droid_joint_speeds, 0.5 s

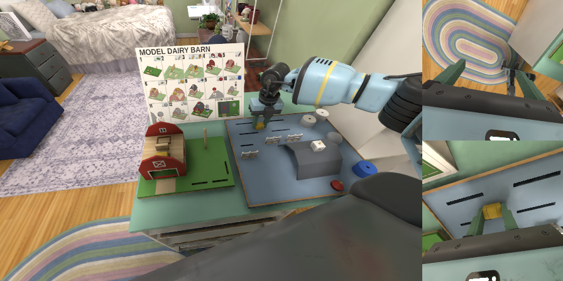R joints 116 51 -98 83 -91 80 45, 572 -358 32, 0 0 -100, -22 -97 0, 35. L joints 149 78 -104 119 103 -100 41, 403 397 205, 0 0 -100, 0 -100 0, 110. Torso joints 379. Base. Head -18 50. Camera 198 -24 477, 61 -20 -77, -31 -95 0

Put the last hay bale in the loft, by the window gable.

[0.15, -0.20, 0.02, 0.15, 0.07, 0.15, 0.34, 0.78, 0.00, 0.00, 0.00, 0.00, 0.00, 0.00, 0.00, 0.00, 0.002, 0.000, 0.000, 0.000, 0.00, 0.00]
